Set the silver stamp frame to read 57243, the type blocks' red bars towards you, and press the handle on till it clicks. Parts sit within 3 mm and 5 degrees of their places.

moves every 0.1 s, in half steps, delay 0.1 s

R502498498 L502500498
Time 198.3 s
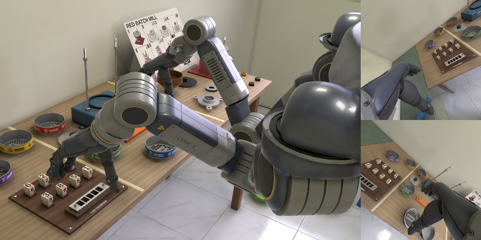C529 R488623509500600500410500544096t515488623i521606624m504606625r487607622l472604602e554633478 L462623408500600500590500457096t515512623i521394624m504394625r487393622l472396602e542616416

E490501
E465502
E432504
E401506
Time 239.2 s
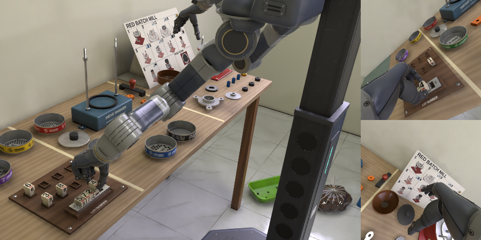C529 R512623662500600500419500559096t515488623i521606624m504606625r487607622l472604602e572633620 L452671465500600501586500448012t515472624i515436625m507455563r490457556l478458551e497632517

L502518500
L502516500
L502512500
L502506500
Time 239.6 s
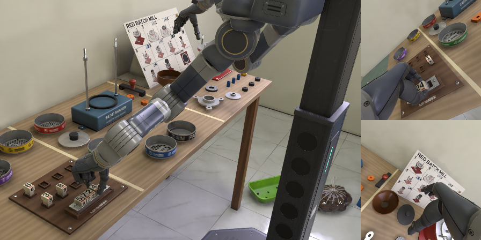C529 R512623662500600500419500559096t515488623i521606624m504606625r487607622l472604602e572633620 L452675465500600501586500448012t515472624i515436625m507455563r490457556l478458551e499634517

hold
hold
L502500500t501491498i501509498
Lt500497499i500503499
Lt500501500i500499500
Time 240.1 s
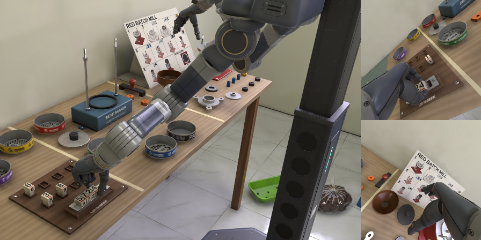C529 R512623662500600500419500559096t515488623i521606624m504606625r487607622l472604602e572633620 L452675465500600501586500448012t515472624i515436625m507455563r490457556l478458551e499634517

L502498500t500502500i500498500
L502496500t500503500i500497500e494494502
L502490500t500504500i500496500
L502484500t500512500i500488500m500501505r500502504l500502504
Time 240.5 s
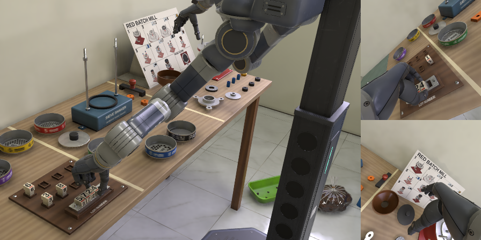C529 R512623662500600500419500559096t515488623i521606624m504606625r487607622l472604602e572633620 L452675465500600501586500448016t515475624i515433625m507455563r490457556l478458551e499633517

L500478498t500512500i500487500m500502507l500501503
L488466495m500502507r500502507l501502506
L473458490m500500506r500500504
L449470482m500500505r500500504l500500503
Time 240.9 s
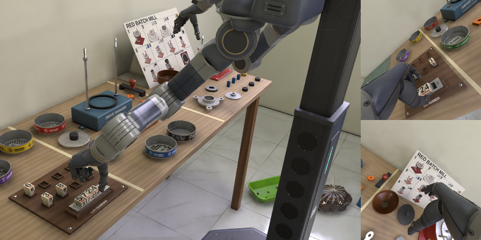C529 R513623662500600500419500559096t515488623i521606624m504606625r487607622l472604602e572633620 L450669465500600501586500448034t515487624i515420625m507457570r490459562l479460556e496632517

L424486474i500499500r500500502l500500502e454464469
L416496470r500500502l500500502e453462463
L418500472r500500502e459464463
L430508477
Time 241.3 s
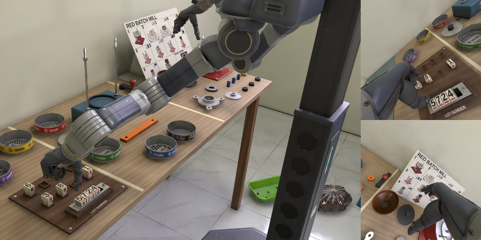C529 R512623662500600500419500559096t515488623i521606624m504606625r487607622l472604602e572632620 L433666459501600501585500448035t515488624i515419625m507457574r490459565l478461559e486625510

L449516482498500502500r500501501
L473520490
L492518499
L500512502
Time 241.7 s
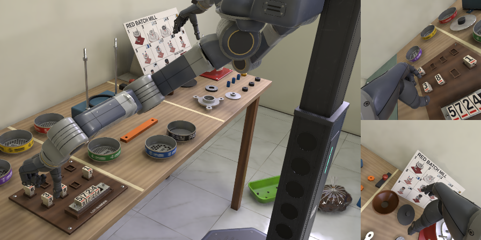C529 R512623662500600500419500559096t515488623i521606624m504606625r487607622l472604602e572633620 L423670455501600500585500448035t515488624i515419625m507457574r490460566l478461559e482620503

hold
hold
hold
hold
L502510500500502500500t500491500i500509500
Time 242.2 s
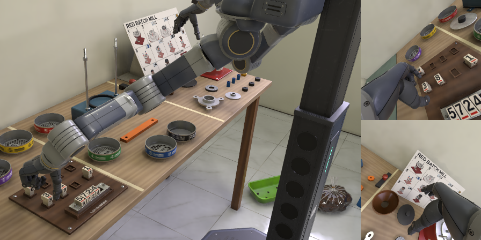C529 R512623662500600500419500559096t515488623i521606624m504606625r487607622l472604602e572633620 L423671456500600500585500448035t515488624i515419625m507457574r490460566l478461559e482621503

L500522502t500488500i500512500
L500520502t500489500i500512500
L502512500t500490500i500510500
L502506500t500492500i500505500
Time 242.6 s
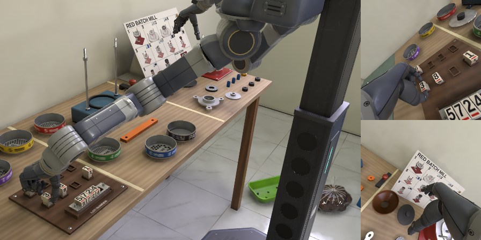C529 R512623662500600500419500559096t515488623i521606624m504606625r487607622l472604602e572633620 L422675456500600500585500447018t515477624i515431625m507457574r490460566l478461559e483622502

Lt500498500i500504500
Lt500501500
Lt500497499i501507498m500500499r500500499
Lt501491498i502511497m500500497r500500497l501500497
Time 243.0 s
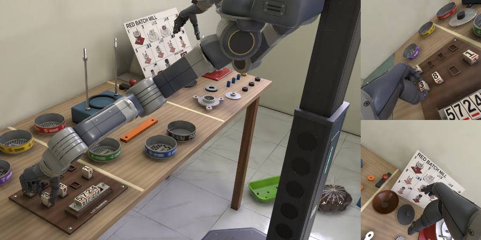C529 R512623662500600500419500559096t515488623i521606624m504606625r487607622l472604602e572633620 L422676456500600500585500447013t515474624i515435626m507457574r490460566l478461559e483622502

L502496500t501488497i502512497
L502486500t501488497m500500497r500500497
L504472502t501487497i501511497m500500497r500500497l501500498
L512452505m500500497r500500497l500500498
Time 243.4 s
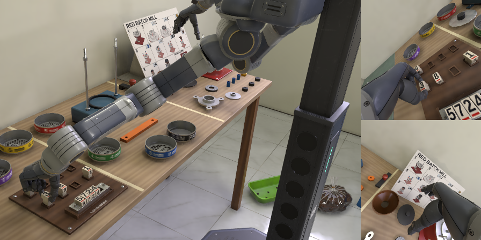C529 R512623662500600500419500559096t515488623i521606624m504606625r487607622l472604602e572633620 L422674456500600500585500447011t515473624i516437625m507457571r490460563l479461556e483622502

L525440510m500500497r500500497l500500498e494490523
L554456522m500500497r500500497l500500498
L583482534
L597494539m500500497r500499498l500499498
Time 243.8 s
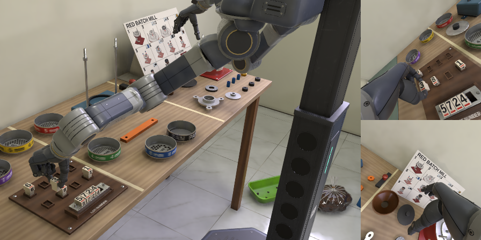C529 R512623662500600500419500559096t515488623i521606624m504606625r487607622l472604602e572632620 L431665459500600500585500447011t515473624i515437625m507457567r490460559l479461554e484622508

L597498539500498500500e550536548
L587508534e549532542
L572516527m500499498r499499499l500499499e546528531
L543522517
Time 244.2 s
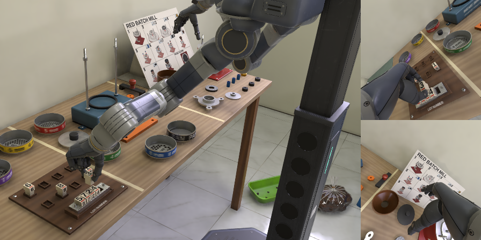C529 R513623662500600500419500559096t515488623i521606624m504606625r487607622l472604602e572633620 L450665467499600499586500448011t515473624i515437625m507457564r490459558l479460552e495630518

L516524505
L504516500t502487497m500499500r500499499l500499499
hold
hold
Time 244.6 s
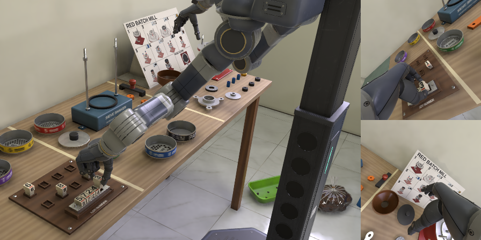C529 R512623662500600500419500559096t515488623i521606624m504606625r487607622l472604602e572632620 L454669469500600500586500448012t515472624i515436625m507455563r490458556l478458551e500633521

hold
hold
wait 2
L502502500
L502504500
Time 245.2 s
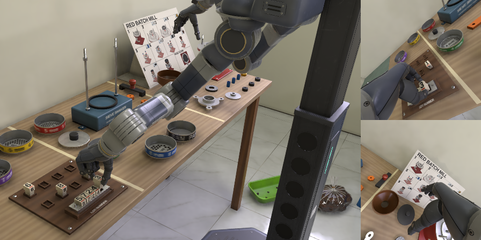C529 R512623662500600500419500559096t515488623i521606624m504606625r487607622l472604602e572633620 L454669469500600500586500448012t516472624i515436625m507455563r490458556l478458551e500633521

L502508500
L502512500
L502516500
L502518500
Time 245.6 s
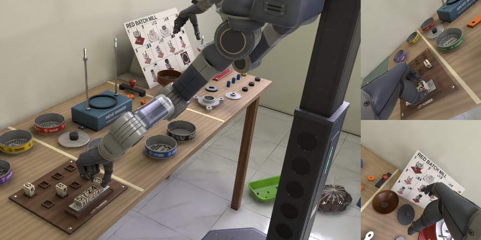C529 R512623662500600500419500559096t515488623i521606624m504606625r487607622l472604602e572633620 L454672469500600500586500448012t516472624i515436625m507455563r490458556l478458551e501634521

L502516500
L502512500
L502506500
hold
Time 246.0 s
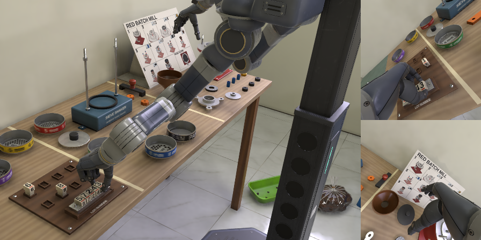C529 R512623662500600500419500559096t515488623i521606624m504606625r487607622l472604602e572633620 L454675469500600500586500448012t516472624i515436625m507455563r490458556l478458551e502635521

hold
L502500500t500491498i501509498r500499500
Lt500497499i500503499
Lt500501500i500499500r500501500
L502498500t500502500i500498500r500501500
L502494500t500503500i500497500
L502490500t500504500i500496500
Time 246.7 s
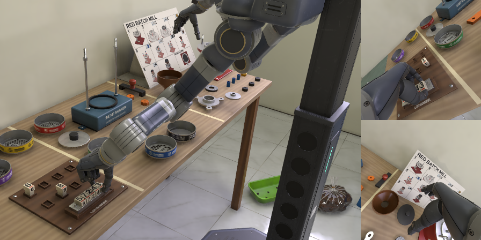C529 R512623662500600500419500559096t515488623i521606624m504606625r487607622l472604602e572633620 L454675469500600500586500448014t515474624i515434626m507455563r490458556l478458551e503635521

L502484500t500511500i500488500m500501505r500500503l500502504
L502476500t500513500i500485500m499501506r500501503l500501503
L502468498m499500506r500501507l501502506e482488501
L502462498m500500506l501500503
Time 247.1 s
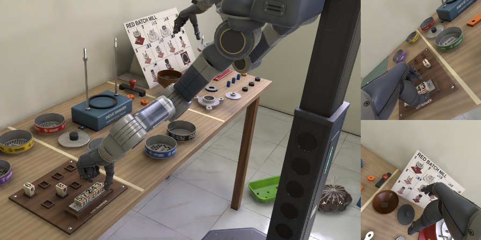C529 R512623662500600500419500559096t515488623i521606624m504606625r487607622l472604602e572633620 L454672469500600500586500448029t515484624i515423626m507456567r490459559l478459553e502634521

L502468500m500501505l500500503
L502480500r500500502l500500502
L502490500r500500502
Lm500500501r500500502
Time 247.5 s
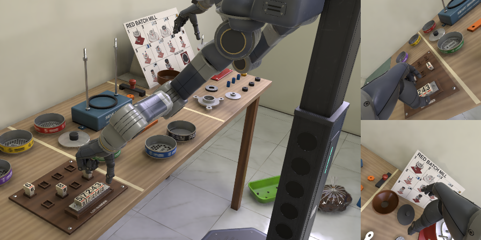C529 R512623662500600500419500559096t515488623i521606624m504606625r487607622l472604602e572633620 L454666469500600500586500448037t515489624i515418625m506457573r490460564l478460557e499632521

Ll500500501
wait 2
Li500499500m500500501
Lt500505501i502493501m499499511l501501500
Lt500514501i505485501m498486535
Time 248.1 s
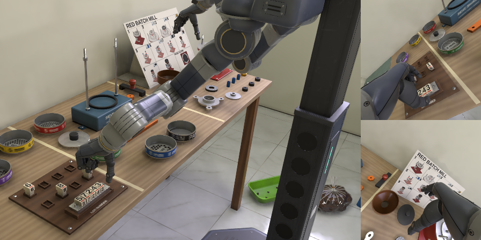C529 R512623662500600500419500559096t515488623i521606624m504606625r487607622l472604602e572633620 L454665469500600500586500448037t515489624i515417626m506457575r490460566l478460559e498632521

L502498500t500519499i507481499m499463546
Lt500517497i506487498m501443536l500500501
Lt500510498i504492498m502452515
Lt500505499m502472502
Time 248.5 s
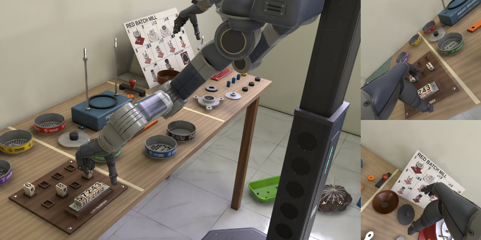C529 R512623662500600500419500559096t515488623i521606624m504606625r487607622l472604602e572633620 L454665469500600500586500448090t515509623i522397625m505412625r490460566l479461559e498632521

hold
Lm500496500
hold
Lt500492501i500506501m500504500
L505498512t500484501i500514501m500512500
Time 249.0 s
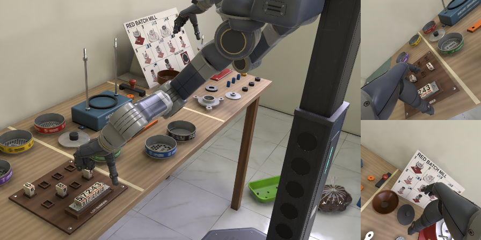C529 R512623662500600500419500559096t515488623i521606624m504606625r487607622l472604602e572633620 L454665469500600500586500448096t515512623i523395624m506394625r490460566l479461560e498632521

L508498527t500485501i500514501m500512500
L512498549500502500500t500487500i500511500m500512500
L517496569500504500500t500493500i500510500m500512500e544504553
L522496587t500493500i500504500m500511500e557500566
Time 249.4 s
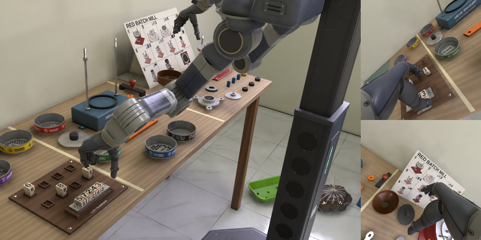C529 R512623662500600500419500559096t515488623i521606624m504606625r487607622l472604602e572633620 L456665477500600500585500447069t515494624i523411626m506409625r490460566l479461560e503633525

L523494599502504500500t500496500i500504500m500505500e568496573
L524494603t500497500i500501500m500500499e574488573
L522496603500504500500t500493500i500503500m500501500r500500499l500500499e576478573
L522496603500504500500t500499500i501500500m500501500r500501500l501500500e577470570
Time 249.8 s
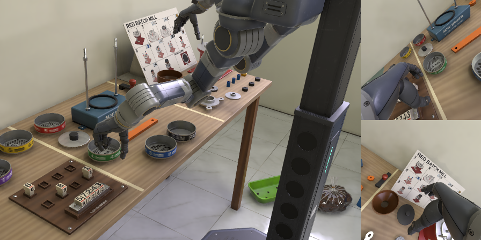C529 R513623662500600500419500559096t515488623i521606624m504606625r487607622l472604602e572633620 L461664499499600500584500446058t515489624i523416626m506416625r490460566l479461560e518632541

L524496603502504500500t500495500i500503500m500504500r500500499l500500499e581462564
L524496603502504500500t500503500i500501500m500501500r500500501l500500501e582458556
L524496603500504500500e584454548
L524496601500504498500e583452540
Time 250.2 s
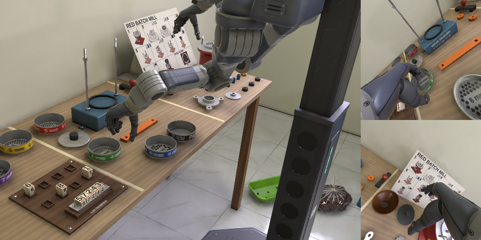C529 R513623662500600500419500559096t515488623i521606624m504606625r487607622l472604602e572633620 L465664522499600500582501443053t515486624i524418626m506418625r490460566l479461560e536624555

L524494601500504498500e580450530
L522494601500504500500l500500499e578450522
L522496603500504502500e573450515
L522496603500504500500e565452509
